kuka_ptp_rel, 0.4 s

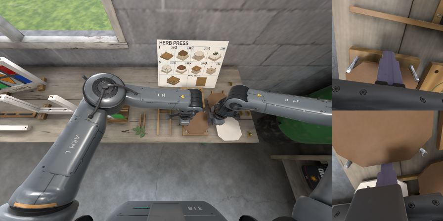R joints 98 49 -123 114 -63 -6 61, 409 -272 61, 0 -1 -100, 100 0 0, 0. L joints 90 -9 -113 81 -69 3 91, 409 -94 61, 0 2 -100, 100 0 0, 0. Torso joints 481. Base. Head 0 69. Camera 216 0 729, 37 0 -93, 0 -100 0

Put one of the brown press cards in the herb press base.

R: PTP_REL {A1 -3.05, A2 -0.98, A3 -0.54, A4 -2.33, A5 2.35, A6 -1.69, A7 -1.39}
L: PTP_REL {A1 -2.50, A2 -0.54, A3 -1.65, A4 -2.23, A5 1.78, A6 -1.33, A7 -1.30}
